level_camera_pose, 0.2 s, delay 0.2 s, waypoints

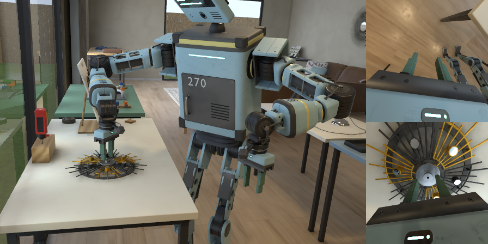R -294 545 1366, 0 100 0, -42 0 -91, 42. L 252 487 1017, 1 100 0, -60 0 80, 45. Base. Camera 598, 1 27 96, 100 -5 0
R426636592500600500458500409042 L563622504501600500440500580045 B500500500

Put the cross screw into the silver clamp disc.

R426629614499600500440499420024
